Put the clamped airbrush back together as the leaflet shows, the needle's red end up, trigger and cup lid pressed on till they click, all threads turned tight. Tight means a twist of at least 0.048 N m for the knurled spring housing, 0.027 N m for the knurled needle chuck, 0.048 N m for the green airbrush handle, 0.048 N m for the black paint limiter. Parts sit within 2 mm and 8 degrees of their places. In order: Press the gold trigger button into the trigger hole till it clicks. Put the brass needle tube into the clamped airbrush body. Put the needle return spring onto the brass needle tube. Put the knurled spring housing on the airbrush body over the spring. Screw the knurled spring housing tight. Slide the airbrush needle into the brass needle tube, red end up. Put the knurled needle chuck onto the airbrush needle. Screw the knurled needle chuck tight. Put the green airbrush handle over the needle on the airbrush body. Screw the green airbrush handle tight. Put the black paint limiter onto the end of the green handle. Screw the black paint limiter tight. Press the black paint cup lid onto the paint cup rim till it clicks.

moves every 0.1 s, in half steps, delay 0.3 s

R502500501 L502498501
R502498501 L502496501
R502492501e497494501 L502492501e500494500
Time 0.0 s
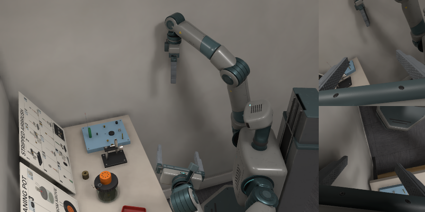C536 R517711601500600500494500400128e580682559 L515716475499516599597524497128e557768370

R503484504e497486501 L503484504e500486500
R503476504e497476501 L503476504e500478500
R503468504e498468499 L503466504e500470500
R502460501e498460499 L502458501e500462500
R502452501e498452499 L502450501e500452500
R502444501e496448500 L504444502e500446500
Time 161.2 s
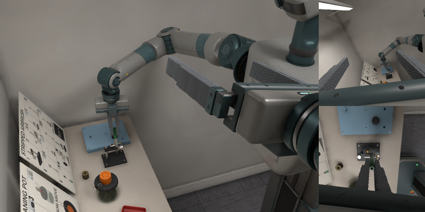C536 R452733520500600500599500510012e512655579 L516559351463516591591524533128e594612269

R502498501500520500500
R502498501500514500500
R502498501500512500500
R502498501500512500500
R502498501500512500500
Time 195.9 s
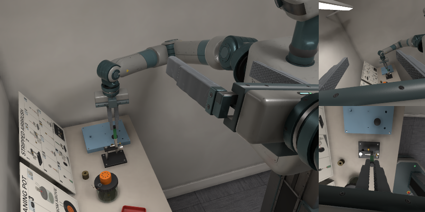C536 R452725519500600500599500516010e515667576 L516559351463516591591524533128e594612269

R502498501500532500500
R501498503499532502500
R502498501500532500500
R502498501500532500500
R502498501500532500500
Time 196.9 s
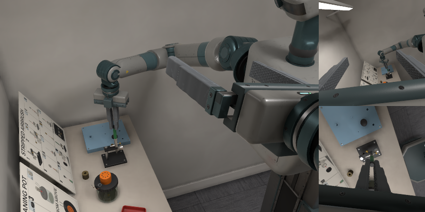C536 R452725519500600500596500472010e515671574 L516559351463516591591524533128e594612269

R502498501502522501500
hold
R502498501500506500500
hold
hold
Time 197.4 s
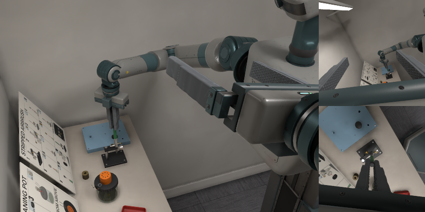C536 R452725519500600500590500456010e516673574 L516559351463516591591524533128e594612269

hold
R502498501500510500500
R502498501500518500500
R502498501500526500500
R502498501500528500500
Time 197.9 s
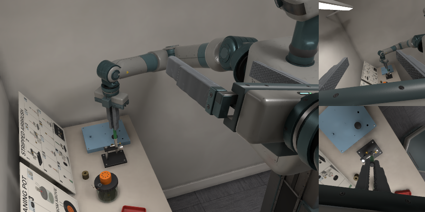C536 R452725519500600500589500454010e516673574 L516559351463516591591524533128e594612269

R502498501500522500500
hold
hold
hold
hold
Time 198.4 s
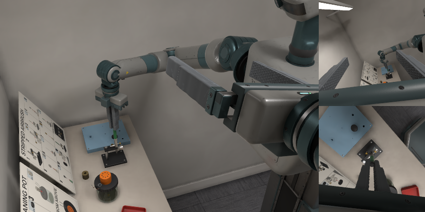C536 R452725519500600500581500441010e516674573 L516559351463516591591524533128e594612269

R502498501500502500511
hold
hold
hold
R502494501
R502478501e496500498
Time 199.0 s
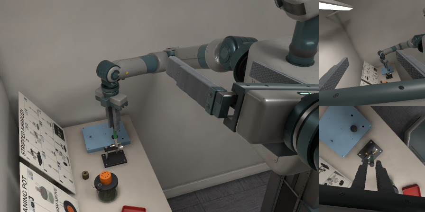C536 R452725519500600501580500440021e516674573 L516559351463516591591524533128e594612269

R502460505499500502504e494494499
R497454519499502502500
R493464537500504500504e501466521
R488494561500506500500e512462526
R482526581500508500506e525466530
R480556590500512500500e533486523
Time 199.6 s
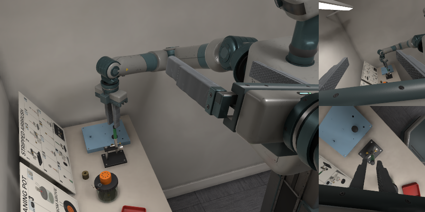C536 R451720521499600500580501439029e516672574 L516559351463516591591524533128e594612269

R479576592500514500505e532500516
R478588589500516500500
R480596586500516500500
R480600581501514503500
R482604576501514503500
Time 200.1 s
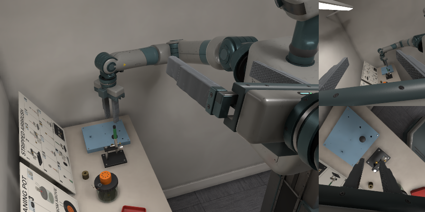C536 R447728537500600500575500434040e521668579 L516559352463516591591524533128e594612269

R485606566501512503500
R488606555502510501500
R492590538502508501500
R496568521
R500542509
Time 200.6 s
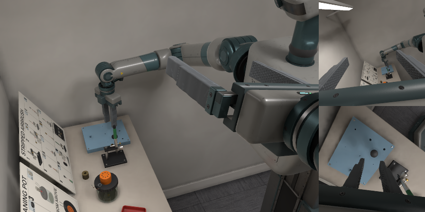C536 R443749552500600499568499427040e524675577 L516559352463516591591524533128e594612269

hold
hold
hold
hold
hold
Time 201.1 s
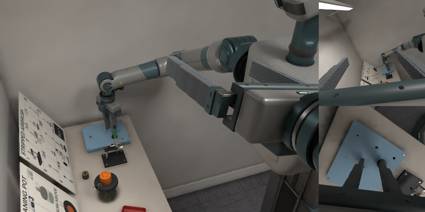C536 R442760556500600500566500425040e525679574 L516559352463516591591524533128e594612269

R504486496500494500500
R508476488500488500500
R520478474500476500500
R528488462500466500500
R526506466500468500500
R516516477500478500500
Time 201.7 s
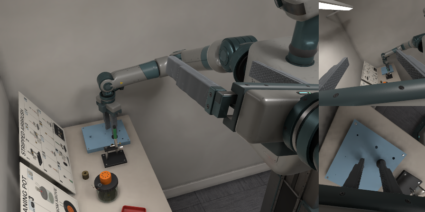C536 R443758555500600500569500428040e525677575 L516559352463516591591524533128e594612269

R510516489
R504510496
hold
hold
hold
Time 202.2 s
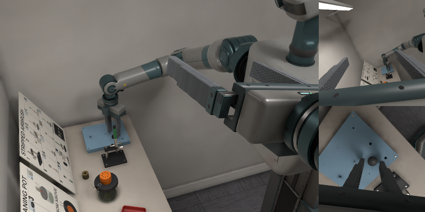C536 R446760550500600500580500440040e526678576 L516559351463516591591524533128e594612269

R502504501
R504512502499498502500
R504516502
R504518502
R502514501
R500512500
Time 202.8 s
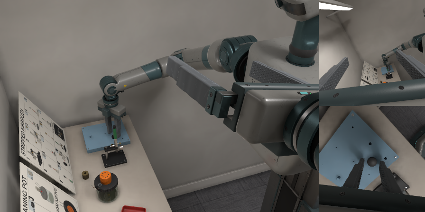C536 R447761550500600500580500440040e527678575 L516559351463516591591524533128e594612269

hold
hold
hold
R503498499500500500477
hold
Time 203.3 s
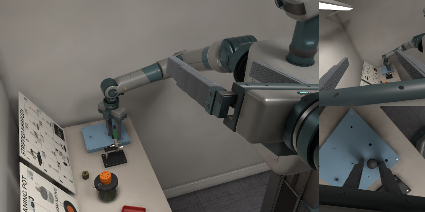C536 R446764550499600500581500441040e527680575 L516559351463516591591524533128e594612269

hold
R502498501
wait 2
R502476501499498502500
R503452499500494504500
R505434498497478514500
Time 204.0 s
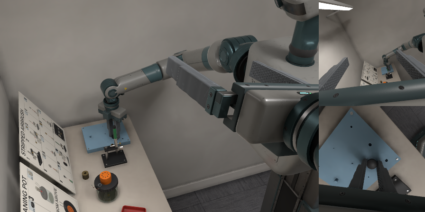C536 R447764550500600500581500441027e527680575 L516559352463516591591524533128e594612269

R509430496496460525500e538422554
R513434491496448531500e555414561
R520444483496442536500e575450546
R526454479497442537500e598502524
R532464480502440541500e620540506
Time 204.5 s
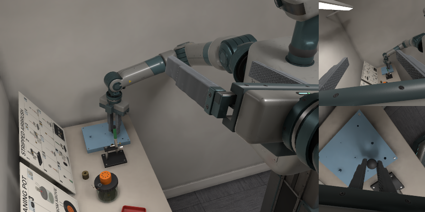C536 R447753550488599498589509456027e532669583 L516559352463516591591524533128e594612269

R538472483507434548500e638542502
R545482482513428555500
R548488479519424561500
R547494477526424564500e645510492
R546498476531428567500e636506487
